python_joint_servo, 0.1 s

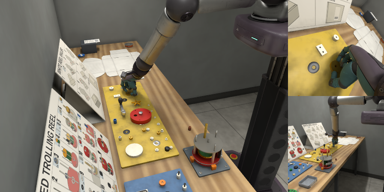R joints -8 95 -39 76 -41 -6 115, 575 -236 5, 0 1 -100, 55 -83 -1, 19, tips 16 22 107, 17 68 108, 6 44 74, -10 40 66, -22 39 59. Torso joints 879. Base. Camera 629 773 614, -11 -84 -53, -99 15 -3
arm.servo_j([-0.148, 1.659, -0.686, 1.323, -0.714, -0.112, 1.999])
arm.gripper.move(0.019)
arm.move_thumb(0.016, 0.022, 0.107)
arm.move_index(0.017, 0.068, 0.108)
arm.move_middle(0.006, 0.044, 0.074)
arm.move_ring(-0.010, 0.040, 0.066)
arm.move_little(-0.022, 0.039, 0.059)
torso.move(0.879)
base.move(0.000, 0.000, 0.000)

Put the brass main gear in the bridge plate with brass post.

arm.gripper.move(0.016)
arm.move_thumb(0.016, 0.024, 0.105)
arm.move_index(0.017, 0.064, 0.106)
arm.move_middle(0.006, 0.044, 0.072)
arm.move_ring(-0.010, 0.040, 0.064)
arm.move_little(-0.021, 0.039, 0.057)
